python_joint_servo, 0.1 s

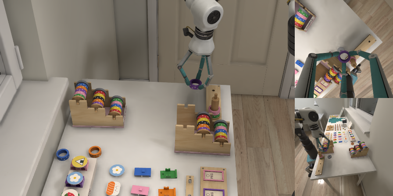R joints 83 111 -86 129 -96 81 21, 275 -454 159, 7 -6 -100, -100 3 -7, 36, tips 0 -23 198, 22 13 199, -22 13 199. Torso joints 326. Base. Camera 611 735 1115, -10 -76 -64, -99 15 -2
arm.servo_j([1.444, 1.936, -1.503, 2.253, -1.674, 1.406, 0.361])
arm.gripper.move(0.036)
arm.move_thumb(0.000, -0.023, 0.198)
arm.move_index(0.022, 0.013, 0.199)
arm.move_middle(-0.022, 0.013, 0.199)
torso.move(0.326)
base.move(0.000, 0.000, 0.000)

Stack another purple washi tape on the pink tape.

arm.servo_j([1.462, 2.052, -1.510, 2.388, -1.662, 1.421, 0.422])
arm.gripper.move(0.022)
arm.move_thumb(0.000, -0.006, 0.193)
arm.move_index(-0.003, -0.003, 0.190)
arm.move_middle(0.003, -0.001, 0.190)
